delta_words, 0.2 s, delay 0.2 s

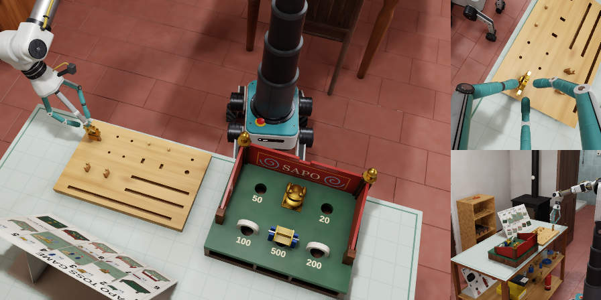R -392 1123 789, 39 91 -12, -31 0 -95, 28, tips 0 -21 200, 18 10 199, -18 10 199. Base. Camera 1241, 2 85 53, 100 -2 0

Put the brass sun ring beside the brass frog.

R right 8 down 23 near 4 tipaway 0 close 14t500509500i493497500m506497500 B500500500
